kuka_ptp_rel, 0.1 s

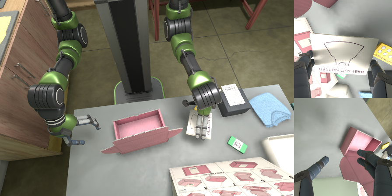R joints 2 -2 111 -7 -83 -122, 504 -190 180, 8 44 -90, -59 75 31, 70, tips 0 -44 145, 12 43 146, -12 43 147. L joints 4 3 96 -20 -114 -29, 498 287 112, 34 5 -94, -87 40 -29, 126, tips 0 76 145, 12 -77 145, -12 -76 145. Torso joints 757. Base. Camera 708 51 819, -46 1 -89, 12 99 -5

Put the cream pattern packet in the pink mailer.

R: PTP_REL {A1 -0.01, A2 0.07, A3 -0.11, A4 -0.01, A5 0.01, A6 0.01}
R: GRIP(70.4)
L: PTP_REL {A1 -1.58, A2 -1.69, A3 1.87, A4 -1.47, A5 -0.25, A6 -2.91}
L: GRIP(120.7)
